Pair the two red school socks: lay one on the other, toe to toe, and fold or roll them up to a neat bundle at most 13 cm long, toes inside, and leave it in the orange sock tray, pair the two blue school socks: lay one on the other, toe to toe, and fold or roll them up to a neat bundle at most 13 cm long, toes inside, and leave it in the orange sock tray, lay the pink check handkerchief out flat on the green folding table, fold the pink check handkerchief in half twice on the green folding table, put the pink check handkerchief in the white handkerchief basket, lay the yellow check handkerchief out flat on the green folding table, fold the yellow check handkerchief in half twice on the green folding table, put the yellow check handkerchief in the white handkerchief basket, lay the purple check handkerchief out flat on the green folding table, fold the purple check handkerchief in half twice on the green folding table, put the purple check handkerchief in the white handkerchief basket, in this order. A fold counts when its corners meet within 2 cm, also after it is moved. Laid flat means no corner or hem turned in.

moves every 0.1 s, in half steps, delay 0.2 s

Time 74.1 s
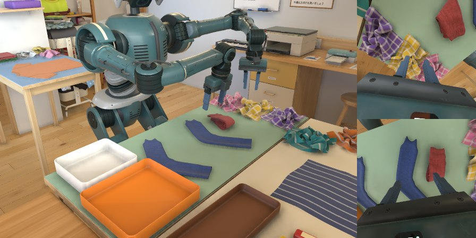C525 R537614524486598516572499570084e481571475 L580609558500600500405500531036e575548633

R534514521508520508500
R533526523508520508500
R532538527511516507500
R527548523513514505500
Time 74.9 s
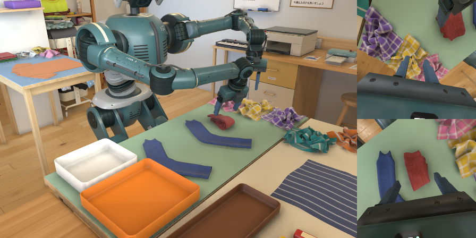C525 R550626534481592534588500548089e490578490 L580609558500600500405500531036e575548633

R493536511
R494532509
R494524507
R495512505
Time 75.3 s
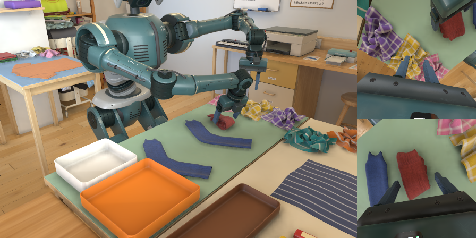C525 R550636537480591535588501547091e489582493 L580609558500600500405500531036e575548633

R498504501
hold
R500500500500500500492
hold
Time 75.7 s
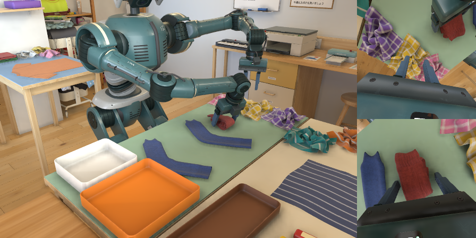C525 R549639538481592535588501547091e489584493 L580609559500600500405500531036e575548633

hold
hold
R500500500500500500493
hold
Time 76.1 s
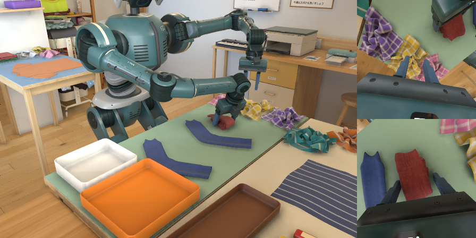C525 R549639538481592535588501547083e489584493 L580609559500600500405500531036e575548633

R500500500500500500494
hold
R500500500500500500493
hold
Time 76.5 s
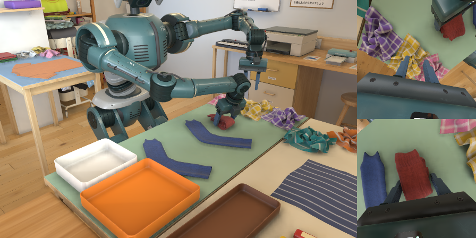C525 R549639538481592535588501547070e489584493 L580609559500600500405500531036e575548633

R500500500500500500492
hold
hold
hold
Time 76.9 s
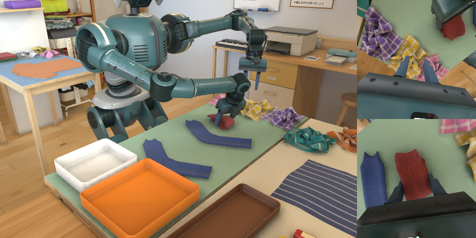C525 R549639538481592535588501547055e489584493 L580609559500600500405500531036e575548633

R500500500500500500493
hold
hold
hold
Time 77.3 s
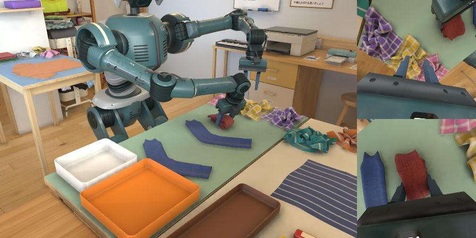C525 R549639538481592535588501547048e489584493 L580609559500600500405500531036e575548633

R500500500500500500493
hold
hold
hold
hold
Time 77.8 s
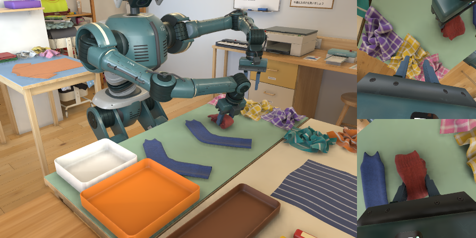C525 R549639538481592535588501547041e489584493 L580609559500600500405500531036e575548633

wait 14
R500500500500500500490
R500500498500500500490
hold
R500500500
R500496500
R498490500
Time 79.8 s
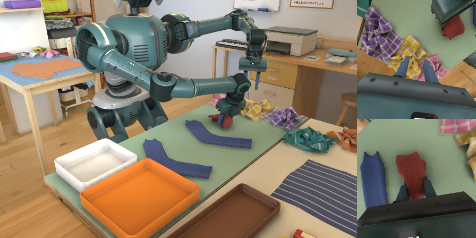C525 R549639538481592535588501547031e489584493 L580609559500600500405500531036e575548633

R499484498
R497480495
R497478495
R497476497
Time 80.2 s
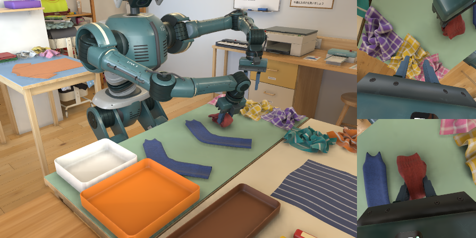C525 R549637537481592535588501547031e489583492 L580609559500600500405500531036e575548633

R499474498
R499476496
R497478495
R497482497
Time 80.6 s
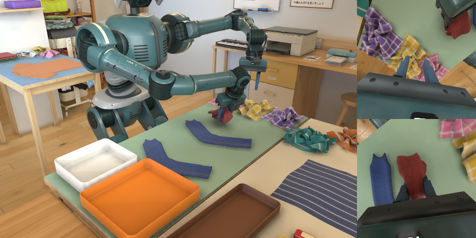C525 R548632536481592535588500547031e488581490 L580609559500600500405500531036e575548633

R498488500
hold
hold
hold
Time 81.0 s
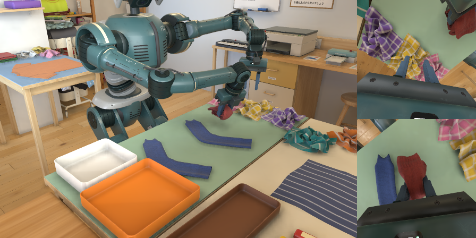C525 R548628536481592535588501547031e488579489 L580609559500600500405500531036e575548633

R500500500
R497498495
R493492488498500500500
R491488479497502497500
R488486474497502497500
R485484471497500497500
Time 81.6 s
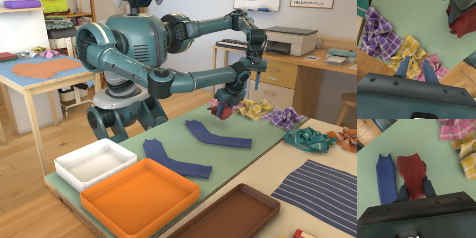C525 R547628535481592535588501547031e487579487 L580609559500600500405500531036e575548633

R481480468495500497500
R479478462493502496500
R476476457493502496500
R474476454493502496500
